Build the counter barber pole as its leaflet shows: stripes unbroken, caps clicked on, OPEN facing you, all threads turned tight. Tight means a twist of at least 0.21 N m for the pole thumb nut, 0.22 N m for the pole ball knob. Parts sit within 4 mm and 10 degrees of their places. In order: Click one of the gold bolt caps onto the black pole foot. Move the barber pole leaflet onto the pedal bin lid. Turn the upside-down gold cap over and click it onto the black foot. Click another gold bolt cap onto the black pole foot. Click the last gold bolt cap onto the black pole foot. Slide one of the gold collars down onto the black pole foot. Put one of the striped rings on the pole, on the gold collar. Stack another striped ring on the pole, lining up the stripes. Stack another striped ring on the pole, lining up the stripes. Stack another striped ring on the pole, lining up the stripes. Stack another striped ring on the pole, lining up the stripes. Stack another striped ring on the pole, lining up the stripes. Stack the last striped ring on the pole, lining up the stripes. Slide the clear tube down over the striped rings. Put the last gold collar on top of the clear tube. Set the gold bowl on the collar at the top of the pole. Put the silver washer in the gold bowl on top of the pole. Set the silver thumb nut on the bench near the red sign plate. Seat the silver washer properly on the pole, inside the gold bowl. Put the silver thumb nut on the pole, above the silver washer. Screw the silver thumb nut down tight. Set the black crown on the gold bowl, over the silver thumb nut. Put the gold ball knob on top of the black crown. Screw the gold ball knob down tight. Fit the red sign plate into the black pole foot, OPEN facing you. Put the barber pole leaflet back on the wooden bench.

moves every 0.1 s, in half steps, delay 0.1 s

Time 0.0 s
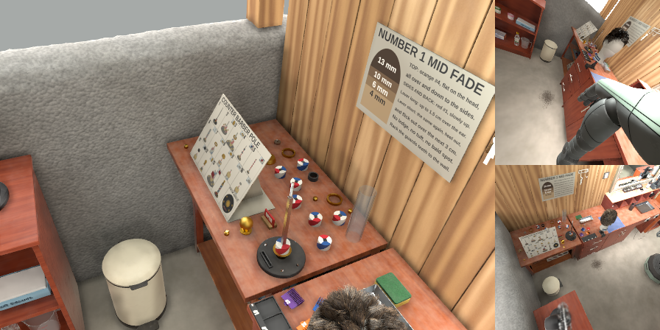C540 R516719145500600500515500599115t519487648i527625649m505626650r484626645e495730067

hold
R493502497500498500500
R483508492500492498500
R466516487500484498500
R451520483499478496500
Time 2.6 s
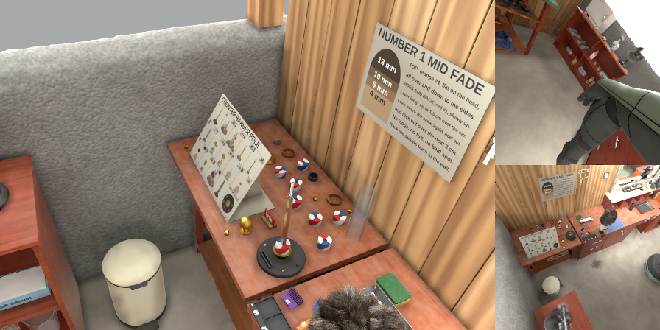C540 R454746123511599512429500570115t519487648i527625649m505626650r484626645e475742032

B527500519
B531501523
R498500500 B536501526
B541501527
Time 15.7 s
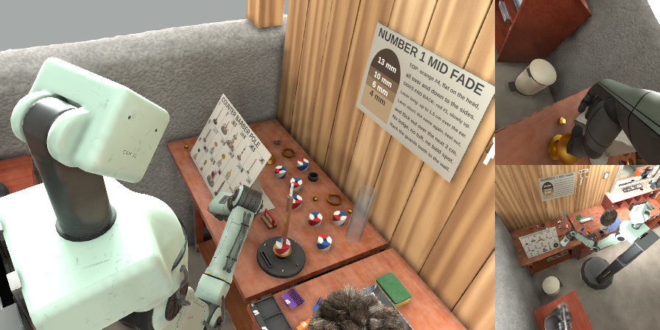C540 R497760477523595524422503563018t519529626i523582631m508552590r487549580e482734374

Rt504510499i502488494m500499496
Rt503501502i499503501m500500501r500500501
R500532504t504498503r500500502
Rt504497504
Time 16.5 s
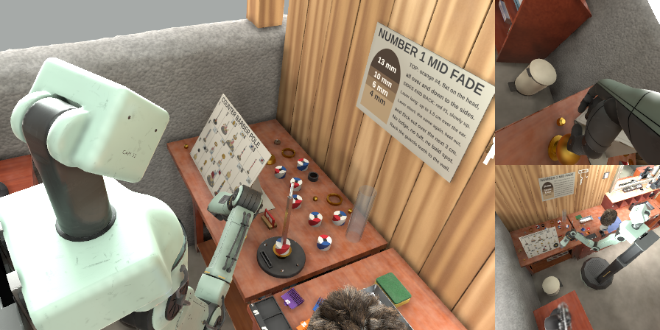C540 R497760477522595524422503563016t520532628i523582631m508552590r487549580e482734374

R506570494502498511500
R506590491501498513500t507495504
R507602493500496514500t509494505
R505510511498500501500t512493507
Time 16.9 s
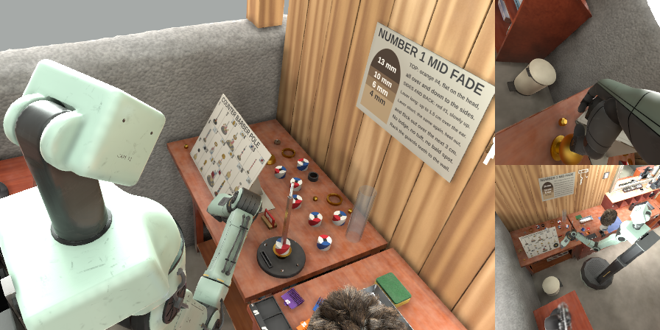C540 R496761476523594525422502563014t515534625i523582631m508552590r487549580e481735373

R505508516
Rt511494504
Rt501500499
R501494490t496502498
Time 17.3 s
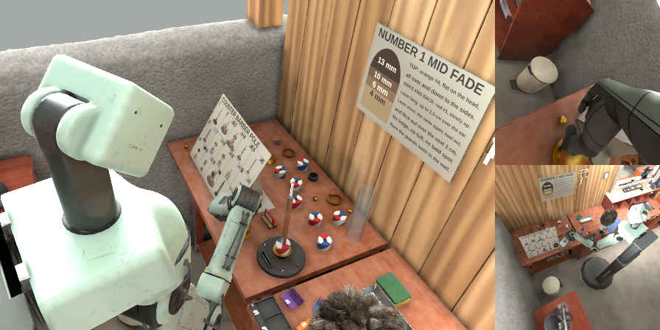C540 R497762478523594523422504563021t529527632i523582631m508552590r487549580e481735374

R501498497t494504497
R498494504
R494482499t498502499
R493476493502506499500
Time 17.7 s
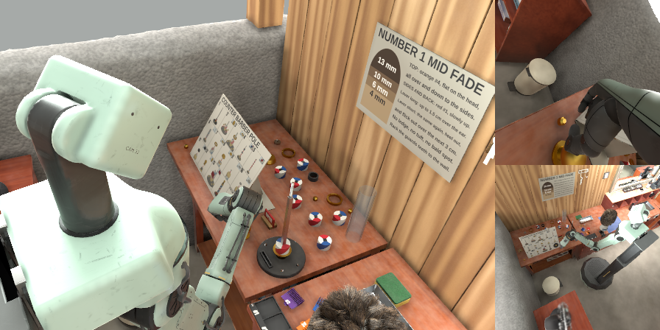C540 R496760477522594524422502563017t523531629i523582631m508552590r487549580e481735373

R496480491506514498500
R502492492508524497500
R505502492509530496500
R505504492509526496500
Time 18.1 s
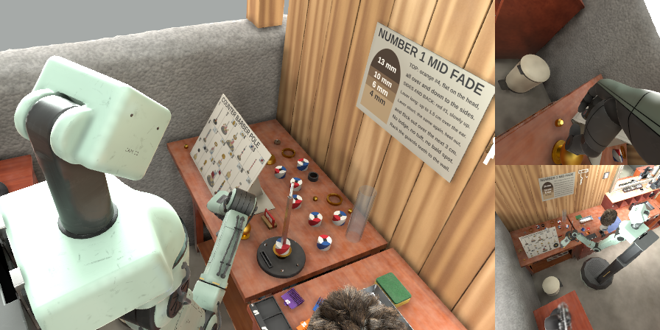C540 R497757476527593525432500573017t523531629i523582631m508552590r487549580e479736370

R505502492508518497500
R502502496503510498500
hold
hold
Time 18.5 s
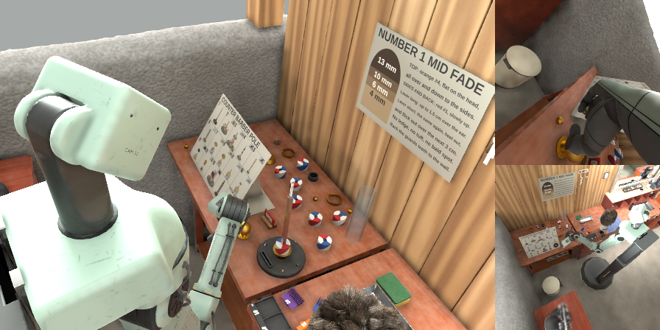C540 R497758475532591525441498581017t523531629i523582631m508552590r487549580e476739364

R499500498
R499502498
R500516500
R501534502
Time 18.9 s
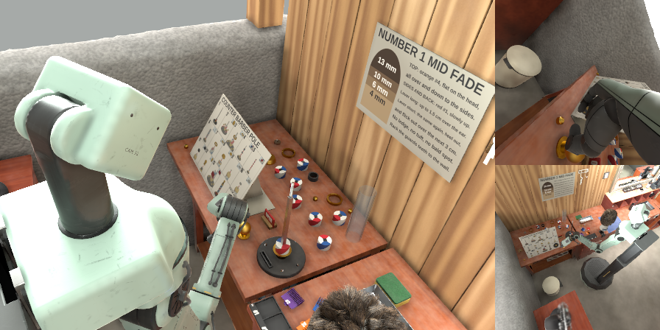C540 R497758475532591525441498581017t523531629i523582631m508552590r487549580e476739364

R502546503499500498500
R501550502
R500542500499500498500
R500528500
